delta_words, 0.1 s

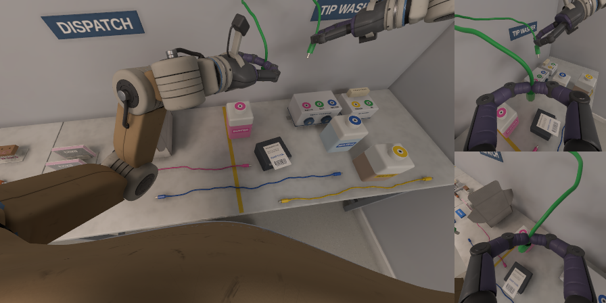R 227 254 492, -69 55 48, 63 13 76, 0, tips 0 -9 130, 0 7 131. L 89 248 375, 68 30 67, 71 -4 -71, 0, tips 0 9 130, 0 -6 131. Base. Head 6 60. Camera 1526, 0 87 49, 100 0 0

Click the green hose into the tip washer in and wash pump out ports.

R right 0t500509494i500486490 L right 0t500491495i500514491 B500500500 E500499
